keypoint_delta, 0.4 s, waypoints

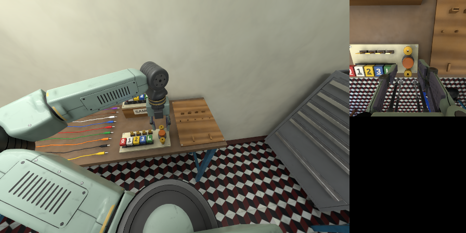R -64 422 335, 0 100 0, 99 0 14, 50. Base. Head -7 47. Camera 515, 0 73 68, 100 0 0

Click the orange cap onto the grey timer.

R500459501500499499500499499 B500500500 E500499
